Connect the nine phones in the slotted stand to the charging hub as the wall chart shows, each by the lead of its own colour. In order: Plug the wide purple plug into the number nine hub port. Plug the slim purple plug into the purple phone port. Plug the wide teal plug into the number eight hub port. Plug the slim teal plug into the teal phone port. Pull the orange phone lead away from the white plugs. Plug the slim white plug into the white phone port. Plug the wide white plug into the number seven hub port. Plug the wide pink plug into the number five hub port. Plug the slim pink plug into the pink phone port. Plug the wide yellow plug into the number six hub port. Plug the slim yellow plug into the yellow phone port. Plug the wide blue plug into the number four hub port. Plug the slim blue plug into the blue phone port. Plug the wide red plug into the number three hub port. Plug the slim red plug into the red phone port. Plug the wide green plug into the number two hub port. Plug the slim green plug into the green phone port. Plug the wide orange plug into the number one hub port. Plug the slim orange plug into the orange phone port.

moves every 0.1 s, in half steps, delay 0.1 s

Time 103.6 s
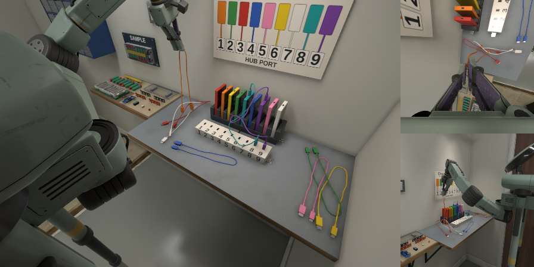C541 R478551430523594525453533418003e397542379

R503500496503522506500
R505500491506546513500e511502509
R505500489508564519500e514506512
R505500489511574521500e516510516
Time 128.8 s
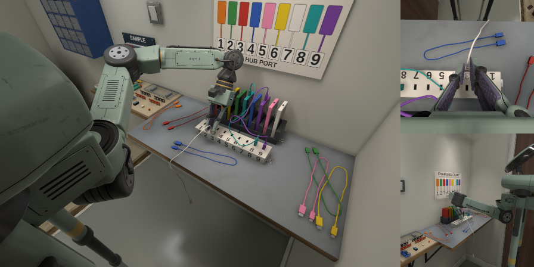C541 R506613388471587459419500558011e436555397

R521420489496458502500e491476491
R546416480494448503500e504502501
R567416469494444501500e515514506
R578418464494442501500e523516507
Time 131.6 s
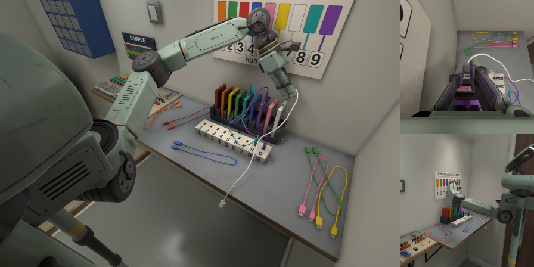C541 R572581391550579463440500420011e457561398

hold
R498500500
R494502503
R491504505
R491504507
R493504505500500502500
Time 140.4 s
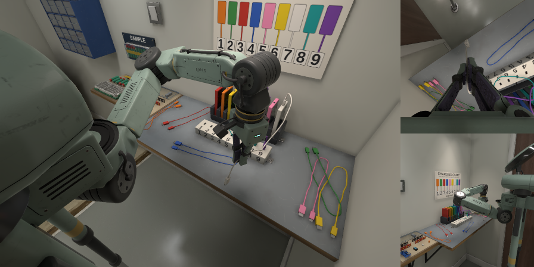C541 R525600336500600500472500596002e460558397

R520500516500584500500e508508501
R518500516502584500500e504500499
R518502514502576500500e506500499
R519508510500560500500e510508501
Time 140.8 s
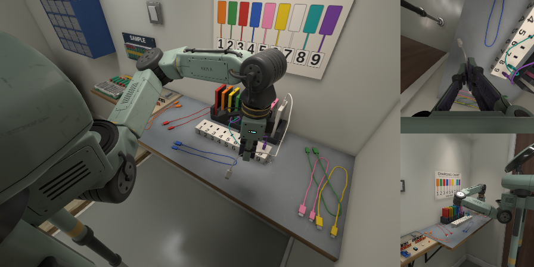C541 R529600339500600500533500595002e461558397

R522520499500542500500
R527536489500522500500
R532548480500508500500
R537556475
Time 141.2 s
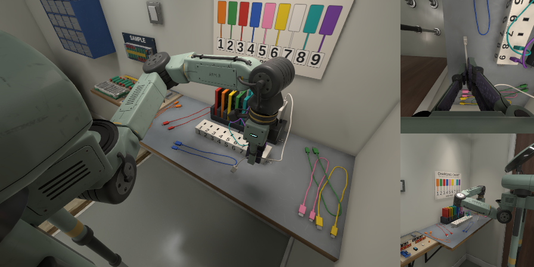C541 R534606338499600500556500583002e466561396

R541556473
R541552473
R543552470500500498500e544514484
R539552473
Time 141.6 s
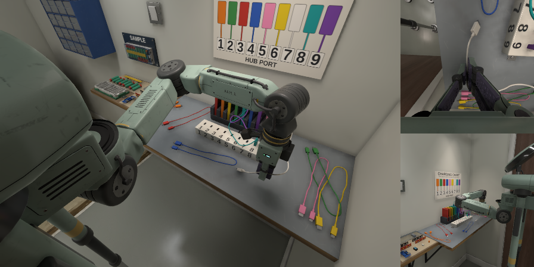C541 R543618333499600500557501582002e476567394

R535550475
R526542483
R517530488
R509516495
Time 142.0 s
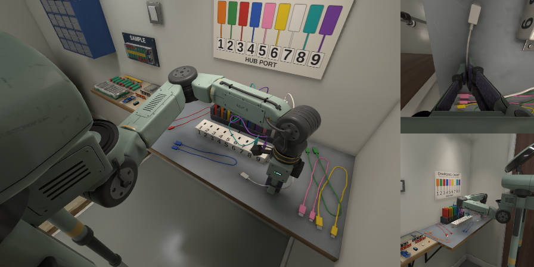C541 R549628328499600500557500582002e484571391

hold
R500500500
hold
R500500500500500500514
R500500500
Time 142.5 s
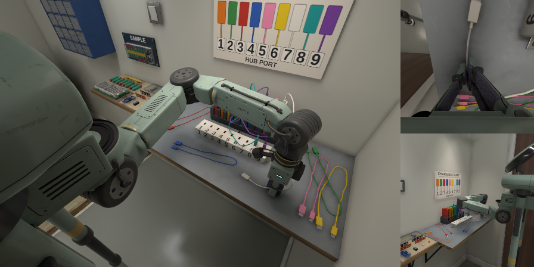C541 R550629327500600500557500582002e485572390

hold
hold
R500496500
R500476500
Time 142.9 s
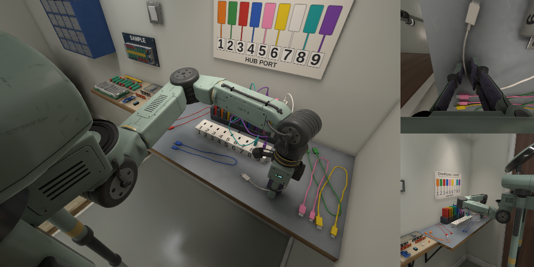C541 R550629327500600500557500582016e485572390

R500456500500502500533
R498454500500512500500
R496460502500526500500e496480499
R491478507500546500500e490492503
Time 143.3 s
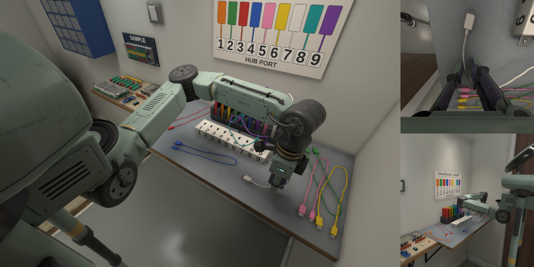C541 R550622327500600500560500580021e485569390

R487492510500564500500e489508507
R485500512500576500500e489520509
R485500510500582500500e489520509
R483500510500586500500e487520510
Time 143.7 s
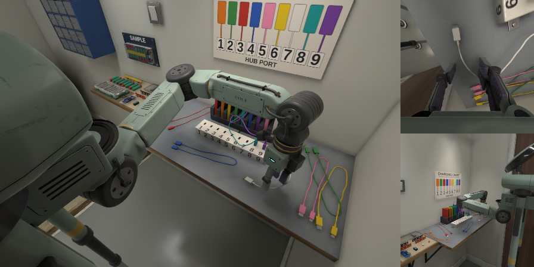C541 R547619329500600500588500548049e483570391

R483500510500582500500e485518510
R483500512502582500500e487504506
R483500512502584500500e479482507
R483500512500586500500e482488504
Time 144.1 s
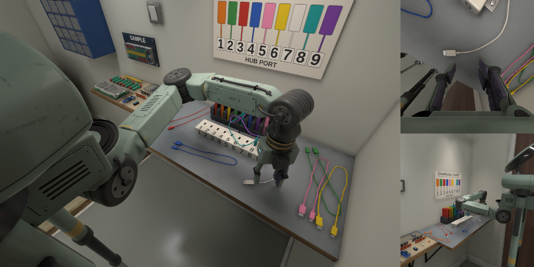C541 R544619332500600500599500488049e480573393

R483500510500584502500e485508508
R485500510500584500500e487518508
R485498512500584500500e479490507
R483500510500582500500e477486507
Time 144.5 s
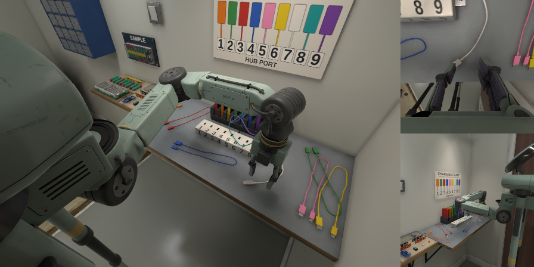C541 R540619334500600500573500431049e476573395

R483500510500584502500e485502506
R485500512500586500500e485518508
R485500512500582500500e477490507
R485500510500580500500e478484505
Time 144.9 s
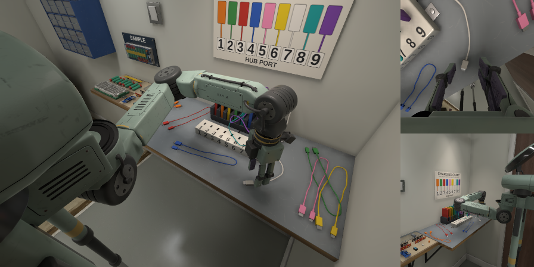C541 R537619336500600500519500402049e472573397

R485498510500576500500e484500504
R487500510500566500500e489518505
R489500507500554500500e492512503
R492500503500538500500e494510503
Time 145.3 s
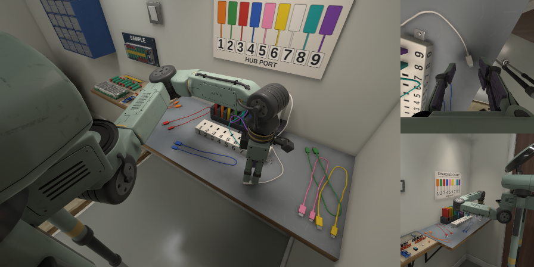C541 R534618339500600500465500406049e467573398

R496500502500526500500
hold
hold
hold
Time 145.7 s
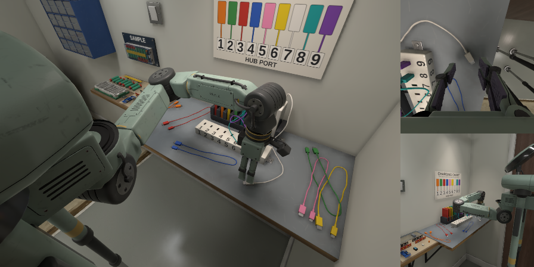C541 R533618339500600500446500416049e467575398

hold
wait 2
R506514497500474500474
R513528492500446500500
R519534490500434500500e517496494
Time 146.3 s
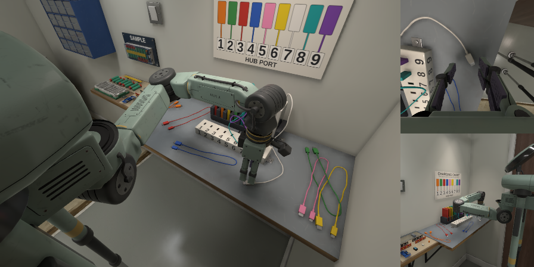C541 R534620339500600500458500409047e467575398

R517534490500436500500e515494494
R511534493500456500500
R504530498500480500500
R502518500500492500500
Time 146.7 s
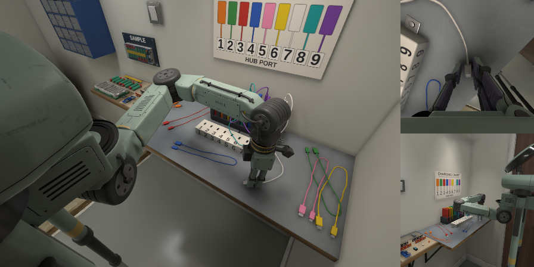C541 R537628337500600500495500400023e470575397

R500506500500498500490
hold
hold
hold
